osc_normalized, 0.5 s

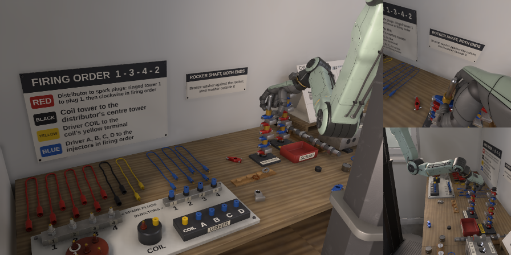R 646 33 1017, -14 33 -93, 91 41 0, 21, tips 22 28 129, 22 85 130, 8 52 84, -13 49 75. Base. Camera -559 438 1501, 91 -6 -41, -6 -100 2

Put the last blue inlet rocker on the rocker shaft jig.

[0.051, -0.144, 0.166, 0.000, 0.000, 0.000, 0.65, 0.000, 0.000, 0.000, -0.001, -0.006, 0.004, 0.000, 0.004, 0.018, 0.000, 0.000, 0.008, 0.000, 0.000, 0.000]
